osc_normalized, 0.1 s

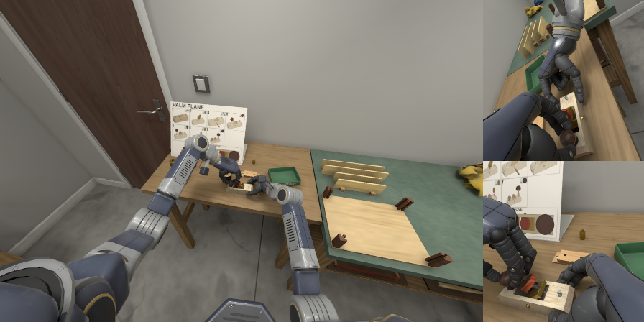R 570 22 23, 6 67 -74, 100 -8 1, 32, tips 15 23 124, 24 70 126, 6 70 125, -10 43 56, -22 42 51. L 573 108 61, 0 1 -100, -20 98 1, 19, tips 15 -31 124, 24 -64 125, 6 -64 124, -10 -41 58, -21 -41 53. Base. Head 6 43. Camera 116 10 625, 72 8 -68, 11 -99 0

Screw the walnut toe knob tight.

[0.000, 0.000, 0.000, 0.000, 0.000, 0.000, 0.65, 0.000, 0.000, 0.000, 0.000, 0.000, 0.000, 0.000, 0.000, 0.000, 0.000, 0.000, 0.000, 0.000, 0.000, 0.000, -0.001, -0.002, -0.003, 0.002, -0.001, -0.315, 0.92, 0.000, 0.000, 0.000, 0.000, 0.000, 0.000, 0.000, 0.000, 0.000, 0.000, 0.000, 0.000, 0.000, 0.000, 0.000, 0.000, 0.000, 0.000, 0.000, 0.000]
